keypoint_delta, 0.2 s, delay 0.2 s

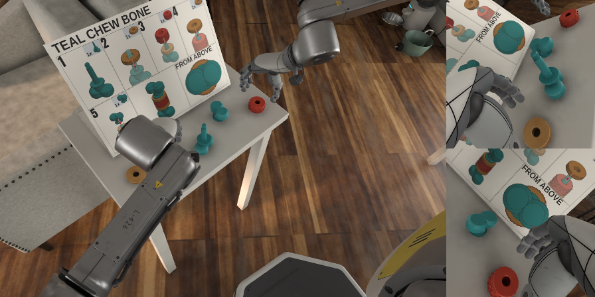R 137 626 600, 0 100 0, -84 0 54, 71, tips 11 7 134, 25 94 135, 6 95 135, -11 95 131. L -92 637 394, 0 100 -1, -5 -1 -100, 80, tips 11 -4 134, 26 -99 136, 7 -100 135, -11 -44 72. Base. Camera 691, 5 84 54, 100 -6 0

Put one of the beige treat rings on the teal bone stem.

R500507499491500506508500495t501507500i500494500m500495500r500495500 L500507499500501506500501495t501497500i500504500m500505500r500500500 B500500500
